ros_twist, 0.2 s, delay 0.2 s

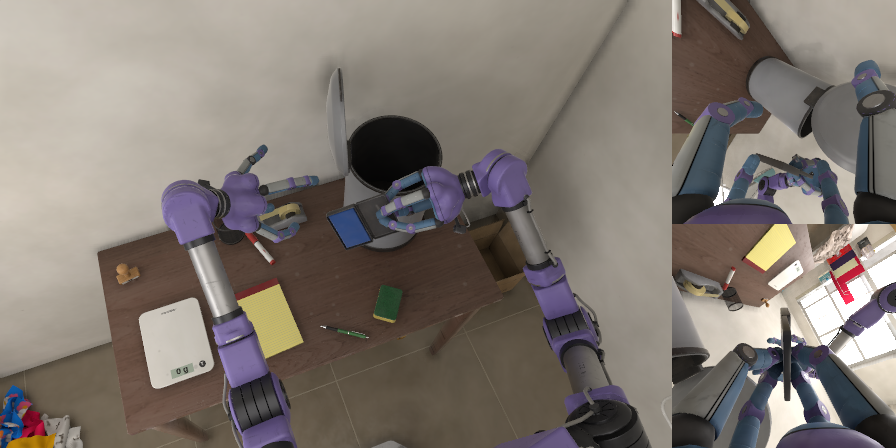R 626 -213 410, 29 87 -40, -13 45 88, 4, tips 0 -12 177, 12 1 178, 1 12 178, -11 -1 178. L 778 -27 400, 10 -76 -64, 96 -11 28, 177, tips 0 126 172, 54 0 184, 0 -70 179, -96 0 185. Camera 197 173 1434, 40 -24 -89, -48 -88 2

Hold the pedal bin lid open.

right_twist: {linear: {x: 0.006, y: -0.133, z: 0.115}, angular: {x: -0.55, y: -0.42, z: 0.14}}
right_gripper: {position: 0.000}
right_thumb: {thumb_x: 0.000, thumb_y: 0.000, thumb_z: 0.000}
right_index: {index_x: 0.000, index_y: 0.000, index_z: 0.000}
right_middle: {middle_x: -0.005, middle_y: 0.000, middle_z: 0.005}
right_ring: {ring_x: 0.000, ring_y: 0.005, ring_z: 0.000}
left_twist: {linear: {x: -0.017, y: -0.059, z: 0.056}, angular: {x: -0.39, y: 0.25, z: 0.11}}
left_gripper: {position: 0.176}
left_thumb: {thumb_x: 0.000, thumb_y: -0.006, thumb_z: 0.001}
left_index: {index_x: 0.042, index_y: 0.000, index_z: 0.000}
left_middle: {middle_x: 0.000, middle_y: 0.000, middle_z: 0.000}
left_ring: {ring_x: -0.025, ring_y: 0.000, ring_z: -0.014}
